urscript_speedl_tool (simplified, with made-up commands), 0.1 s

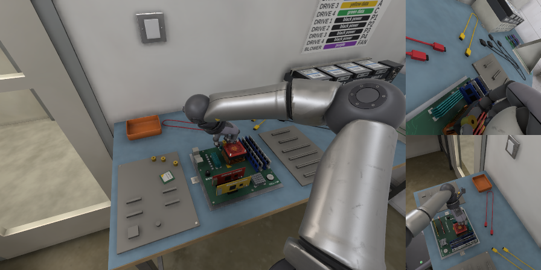R 71 419 418, 0 100 0, 88 0 47, 4, tips 15 27 90, 15 49 92, 5 37 53, -9 36 47. Base. Head -30 42. Camera 477, 0 67 74, 100 0 0

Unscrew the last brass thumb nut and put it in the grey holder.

speedl(in_tool([0.009, -0.001, 0.009, 0.03, 0.08, -2.19]), a=5)
rq_move(255)
set_thumb([0.000, 0.000, 0.000])
set_index([0.000, 0.000, 0.000])
set_middle([0.000, 0.000, 0.000])
set_ring([0.000, 0.000, 0.000])
set_base([0.000, 0.000, 0.00])
set_head([0.00, 0.00])
